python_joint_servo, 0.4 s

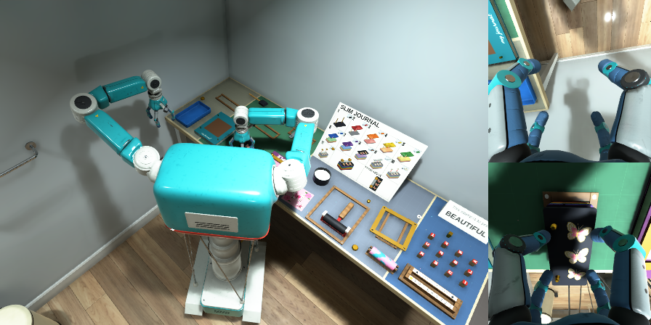R joints 87 33 -74 108 87 -88 -97, 380 -48 67, 0 -1 -100, -99 -16 0, 69, tips 0 -40 123, 43 0 124, 0 42 124, -42 0 123. L joints 112 87 -96 114 -67 86 -135, 404 343 208, -1 0 -100, -100 1 1, 93, tips 0 53 123, 53 0 124, 0 -53 123, -54 0 123. Torso joints 368. Base. Camera -628 -184 1194, 63 8 -77, 12 -99 -1
right.servo_j([1.514, 0.577, -1.300, 1.892, 1.527, -1.538, -1.690])
right.gripper.move(0.069)
right.move_thumb(0.000, -0.040, 0.123)
right.move_index(0.043, 0.000, 0.124)
right.move_middle(0.000, 0.042, 0.124)
right.move_ring(-0.042, 0.000, 0.123)
left.servo_j([1.957, 1.520, -1.680, 1.991, -1.171, 1.499, -2.351])
left.gripper.move(0.093)
left.move_thumb(0.000, 0.053, 0.123)
left.move_index(0.053, 0.000, 0.124)
left.move_middle(0.000, -0.053, 0.123)
left.move_ring(-0.054, 0.000, 0.123)
torso.move(0.368)
base.move(0.000, 0.000, 0.000)

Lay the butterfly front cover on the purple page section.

right.servo_j([1.501, 0.573, -1.310, 1.886, 1.512, -1.529, -1.695])
right.gripper.move(0.054)
right.move_thumb(0.000, -0.012, 0.114)
right.move_index(0.004, 0.000, 0.109)
right.move_middle(0.000, 0.003, 0.109)
right.move_ring(-0.004, 0.000, 0.108)
left.move_thumb(0.000, 0.054, 0.123)
left.move_index(0.054, 0.000, 0.124)
